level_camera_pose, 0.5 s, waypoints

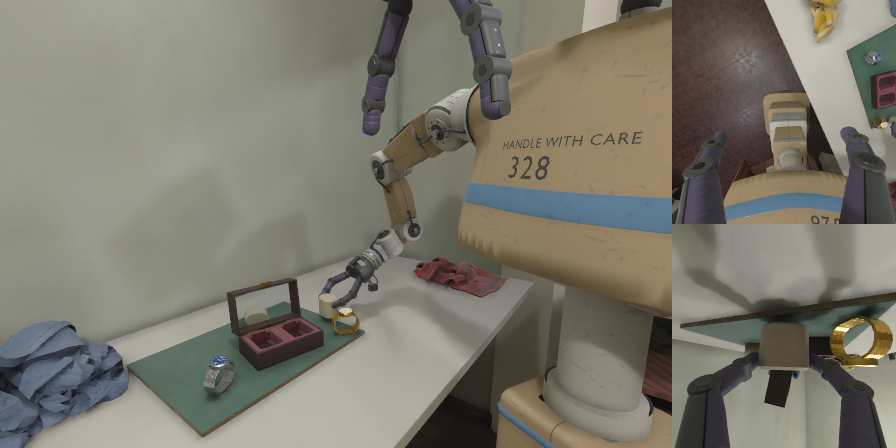R -18 363 891, -72 54 -44, 51 -2 -86, 51, tips 0 -34 146, 0 33 146. L 67 -38 296, 0 100 0, -43 0 91, 126, tips 0 75 146, 0 -74 147. Base. Camera 428, 0 18 98, 100 0 0
R496591473428554456551498414051t500500500i500500500 L517490324500600500457500591126t500500500i500500500 B500500500

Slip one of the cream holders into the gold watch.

R497587472449569449516449416036t500518496i500474493
